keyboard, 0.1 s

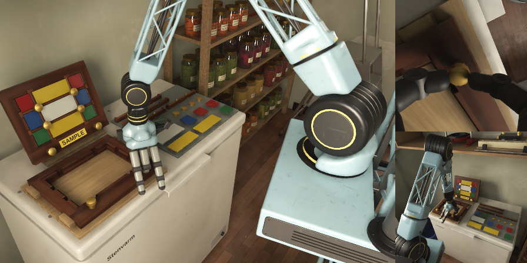R -153 732 820, 0 100 0, 39 0 -92, 20, tips 0 -25 158, 30 118 162, 0 18 160, -30 117 164. Base. Camera 1649, 2 58 81, 100 -4 0

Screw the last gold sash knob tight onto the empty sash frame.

> a1 f1 e12 x15 index 0 -1 1
